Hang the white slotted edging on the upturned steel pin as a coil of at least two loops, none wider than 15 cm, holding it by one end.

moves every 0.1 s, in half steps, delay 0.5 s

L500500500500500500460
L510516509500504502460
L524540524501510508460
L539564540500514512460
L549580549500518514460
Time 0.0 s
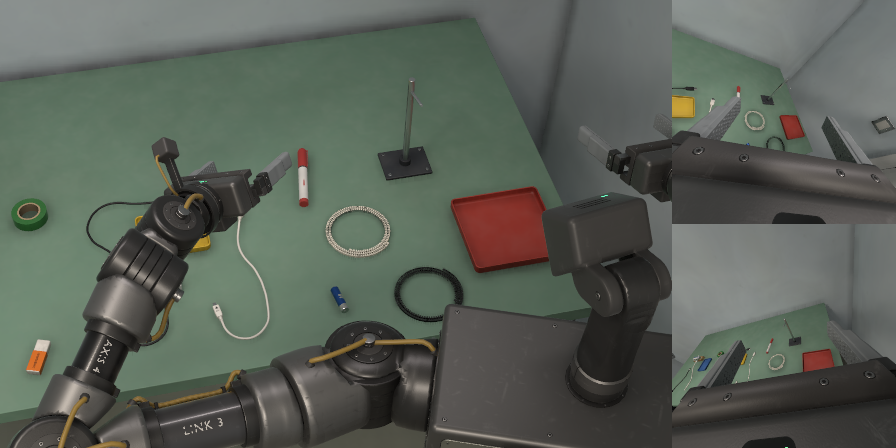C550 R598759514462526589592515535110e664696430 L475778514541533585587458475110e426774398

L551586552501520516470
L553588552501520516500
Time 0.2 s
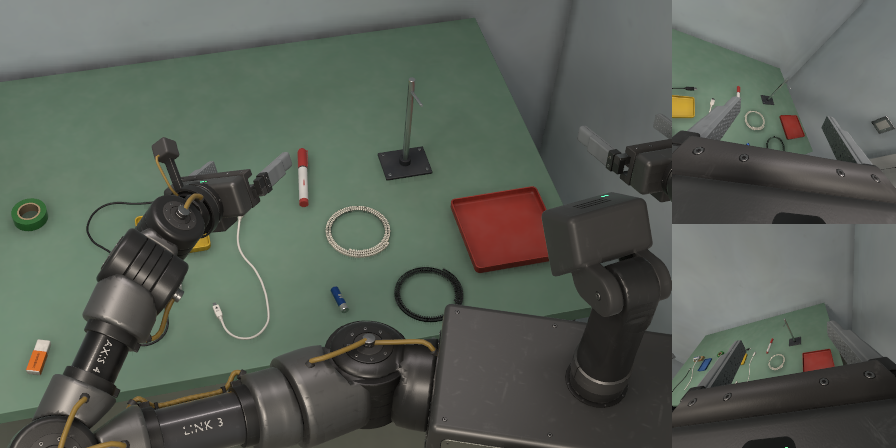C550 R598759514462526589592515535110e664696430 L475779515541533585587459474096e426775399

L551588550501520516500
L551588550503520516500
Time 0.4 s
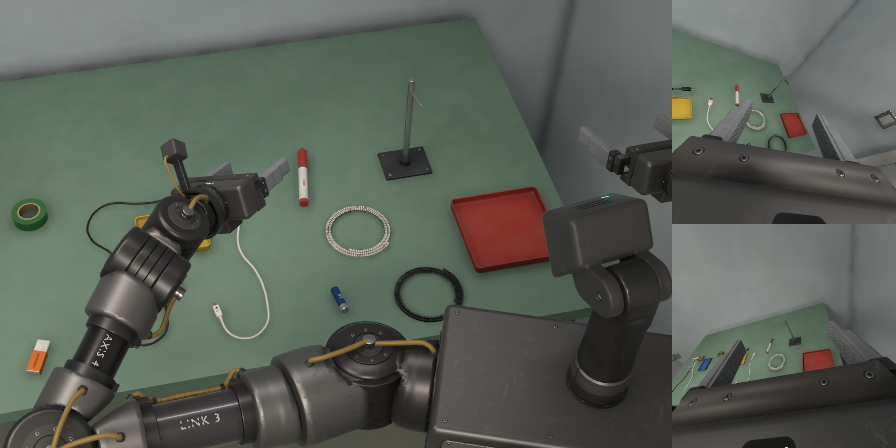C550 R598759514462526589592515535110e664696430 L479785518544534583587462469068e423776405

L551588550503520516500
L551588550501520516500
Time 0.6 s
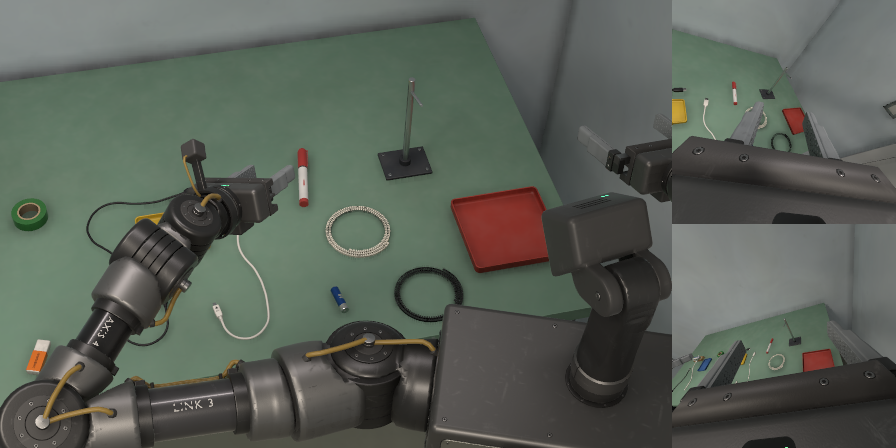C550 R598759514462526589593515535110e664696430 L484794524548537580587467463039e421777414

L551588550501520516500
L551588550501520516500
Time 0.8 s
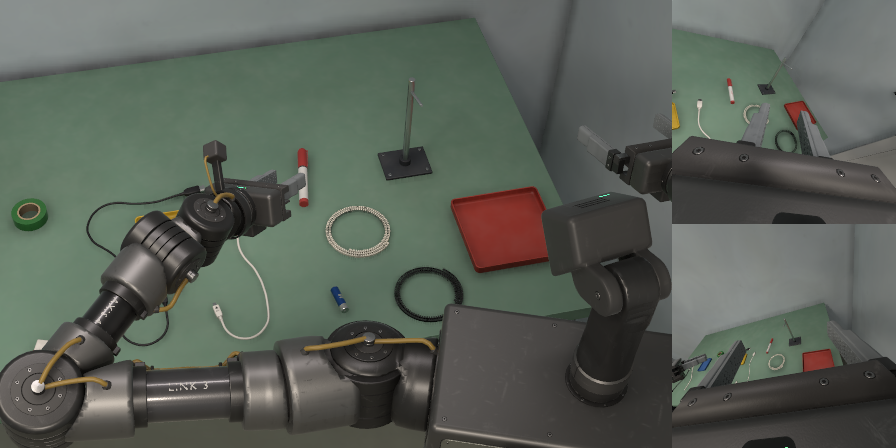C550 R598759514462526589593515535110e664696430 L489801528551539577586471458038e420778419

L551588550501520516500
L549586551503520516500
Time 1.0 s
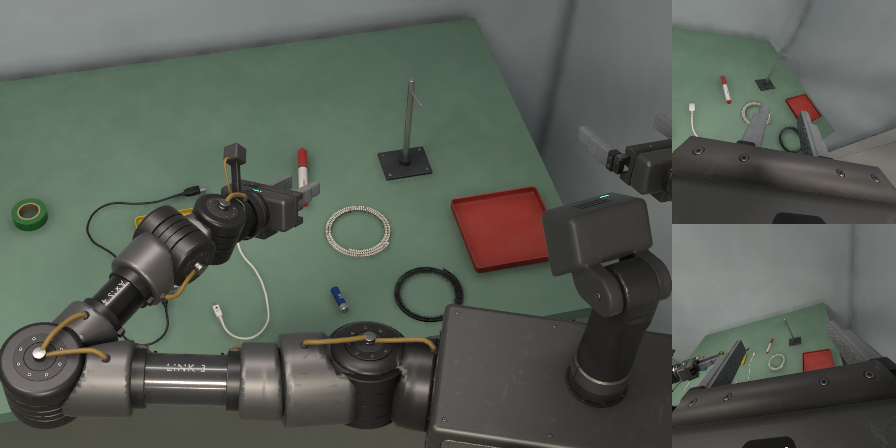C550 R598759514462526589593515535110e664696430 L494810533554541574584476451038e418780430

L549590551501518516500
L548590547501516516500
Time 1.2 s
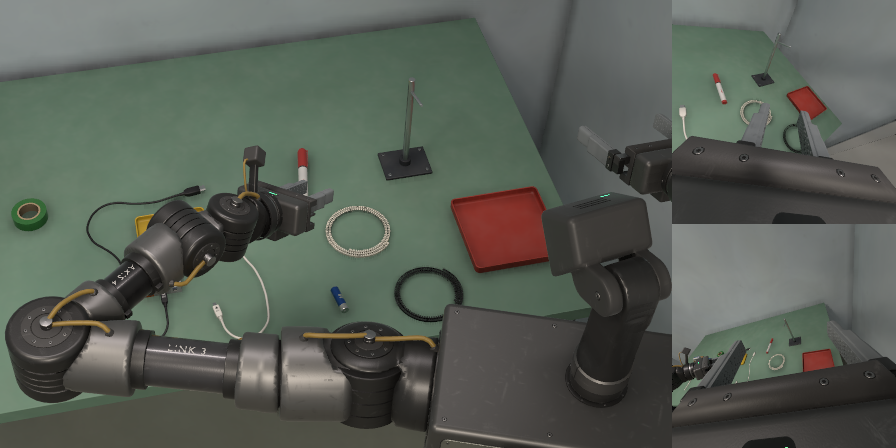C550 R598759514462526589593515535110e663696430 L499819539557544569581481445038e418782440

L546592543502516514500
L543596540502514512500e538538573
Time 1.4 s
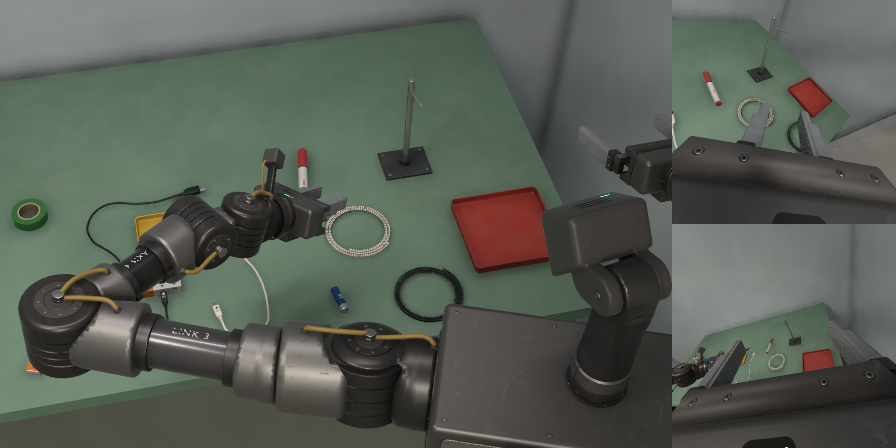C550 R598759514462526589593515535110e663696430 L506831545560548564577487438038e421787456

L538594534501510508500e539540563
L533588529501506506500
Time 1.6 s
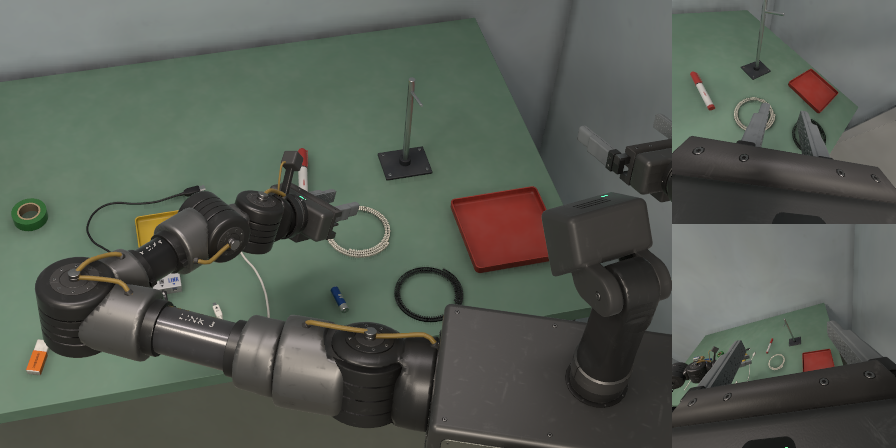C550 R598759514462526589593515535110e663696430 L510838549561550561574491433038e422789461

L526578522499504504500
L519560517
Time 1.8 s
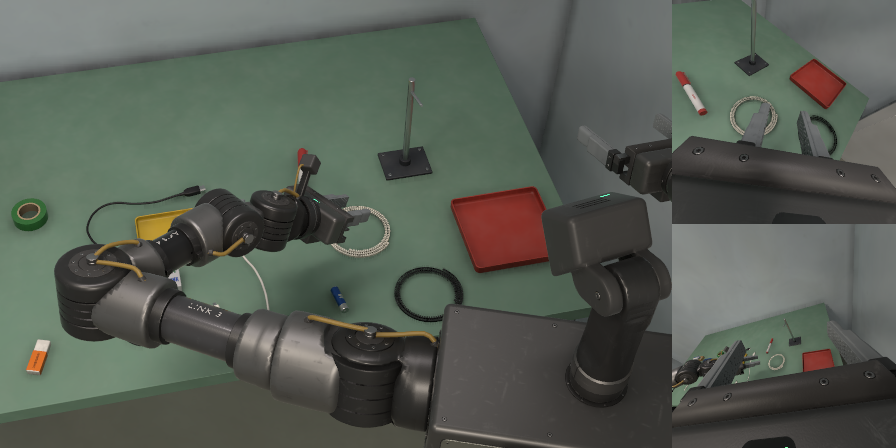C550 R598759514462526589593515535110e663696430 L515847554562553558570495429038e426794471

L512536510500502502500
L505516503
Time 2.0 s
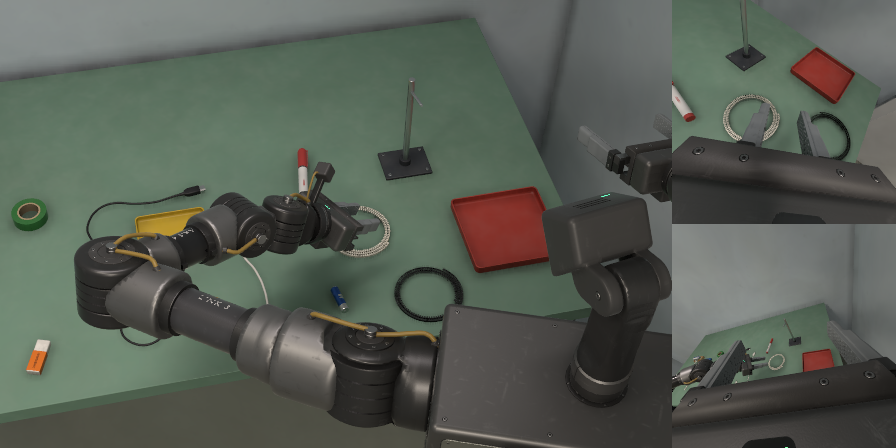C550 R598759514462526589593515535110e663696430 L520860559563555554566498425038e432800482

hold
hold
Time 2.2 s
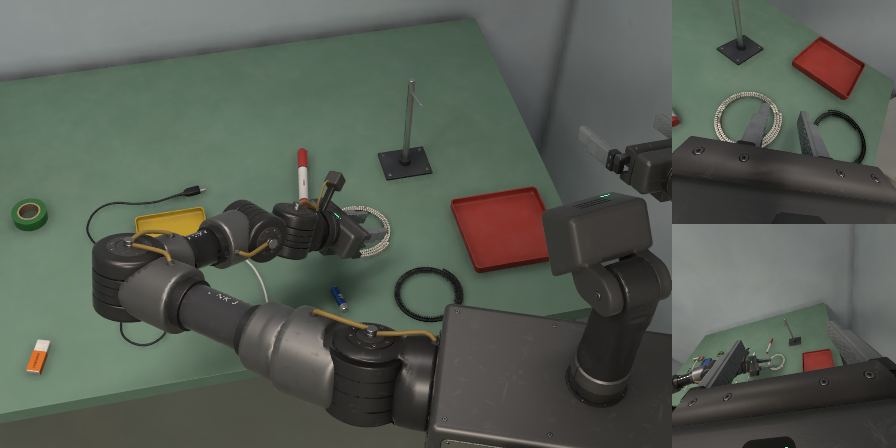C550 R598759514462526589593515535110e664696430 L523868561563557553565499424038e435805486

hold
L500500500
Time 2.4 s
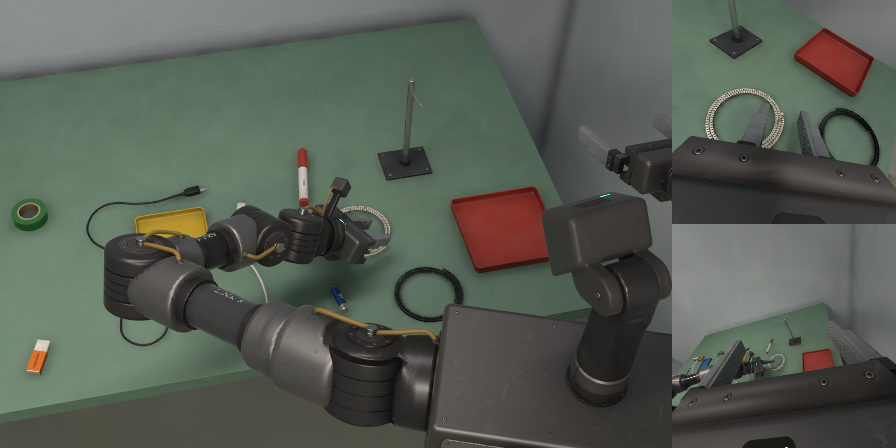C550 R598759514462526589593515535110e664696430 L525873563563557552564500423038e437807488

L502504500
L502508502
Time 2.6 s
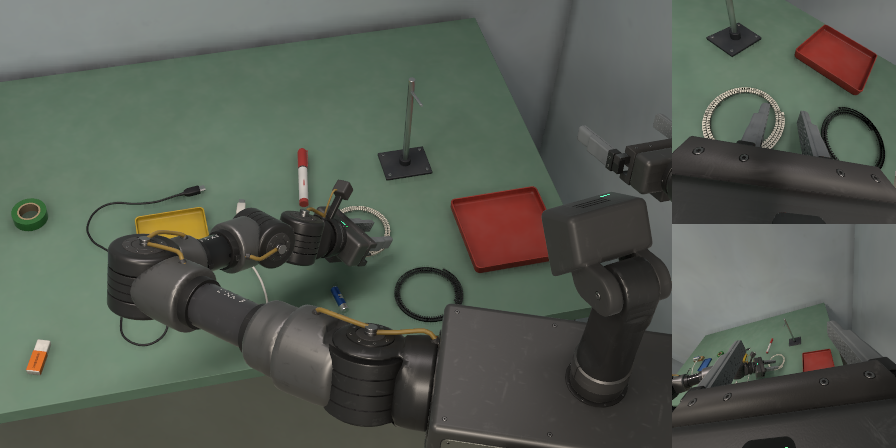C550 R598759514462526589592515535110e664696430 L525873563563557552564500423038e438808488

L502512502
L502512502
L504512501
L504510501
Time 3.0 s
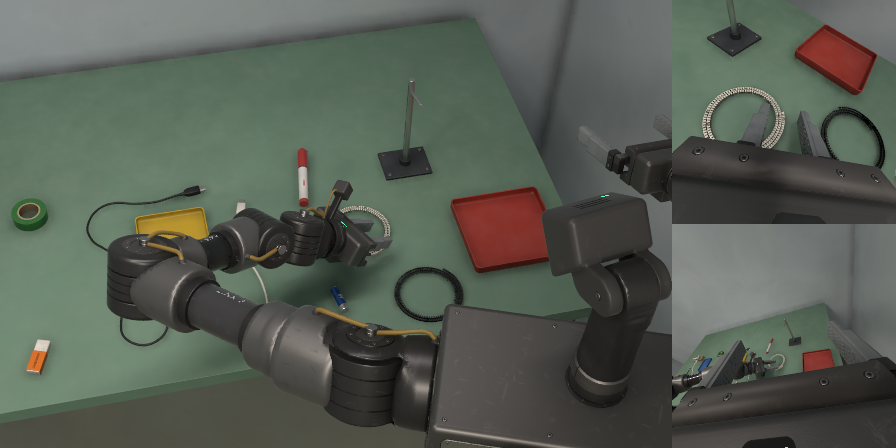C550 R598759514462526589592515535110e664696430 L525873563563557553564500423038e438808488

L504510501
L502510502
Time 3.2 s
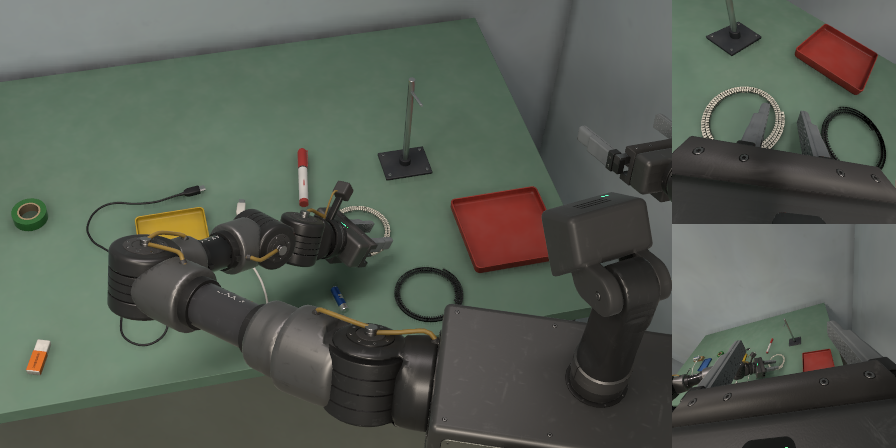C550 R598759514462526589592515535110e664696430 L525874563563557553564500423038e438808488

L502510500
L502510500
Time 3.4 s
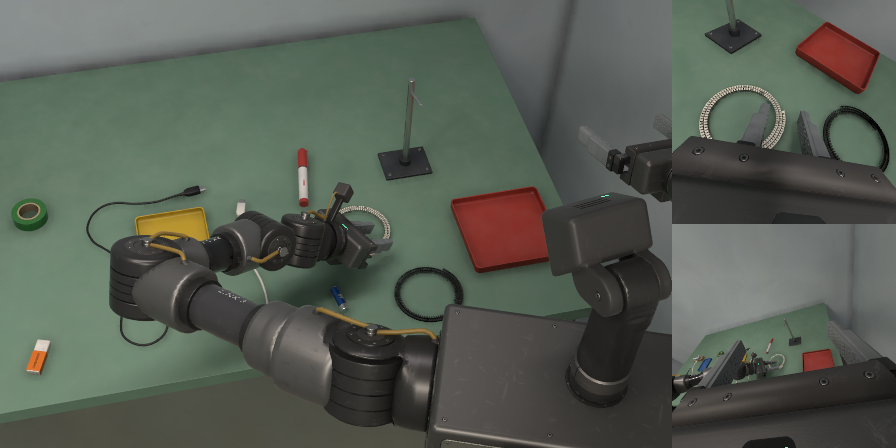C550 R598759514462526589592515535110e664696430 L525876563563557552564500423038e439809489

L502510500
L500510500
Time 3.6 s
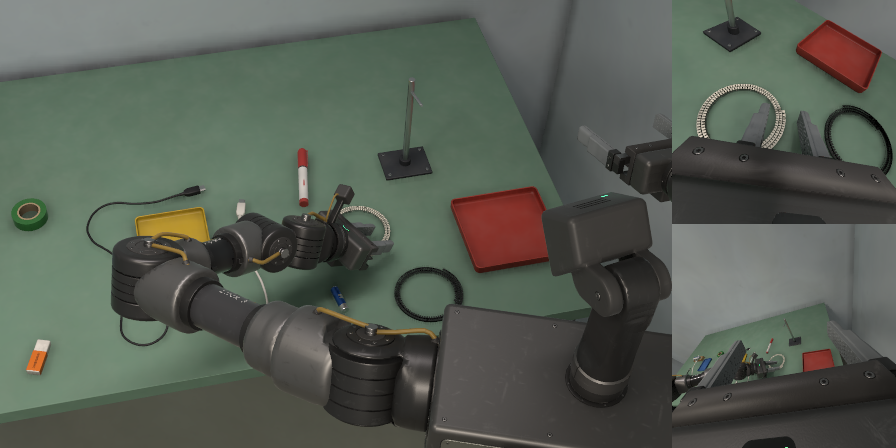C550 R598759514462526589592515535110e664696430 L526877563563557552564500423038e439810489

L500510500
L500508500
